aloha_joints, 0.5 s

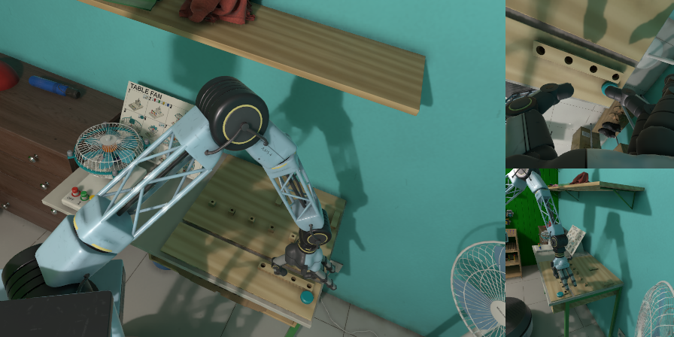R joints 63 48 -18 106 26 30 6, 200 -637 84, -1 -2 -100, -26 -96 2, 53, tips 0 -39 162, 30 125 157, 0 37 164, -30 125 157. Torso joints 569. Camera -314 -245 1151, 67 -22 -71, -18 -97 14
[1.102, 0.830, -0.322, 1.843, 0.462, 0.521, 0.110, 0.34, 0.000, -0.039, 0.162, 0.030, 0.125, 0.157, 0.000, 0.037, 0.164, -0.030, 0.125, 0.157, 0.569]

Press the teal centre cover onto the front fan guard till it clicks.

[1.197, 0.915, -0.317, 1.735, 0.468, 0.534, 0.073, 0.35, 0.000, -0.039, 0.162, 0.030, 0.125, 0.157, 0.000, 0.037, 0.164, -0.030, 0.125, 0.157, 0.569]
